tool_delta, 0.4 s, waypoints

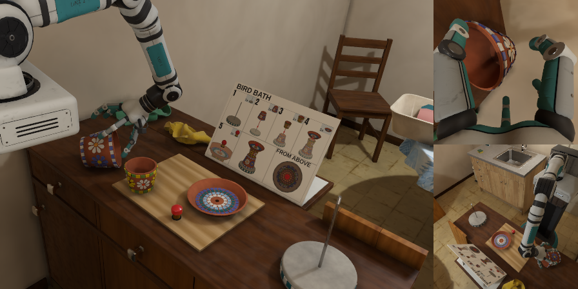R -308 654 1181, -78 62 -10, -58 -63 52, 146, tips 0 -96 143, 68 -20 147, 39 55 147, -46 65 147, -111 -35 130. Base. Camera 1591, 4 50 87, 100 -8 0

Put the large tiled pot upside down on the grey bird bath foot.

R515520488523479508512t500492494i527489493m519526494r488516494l498499499 B500500500
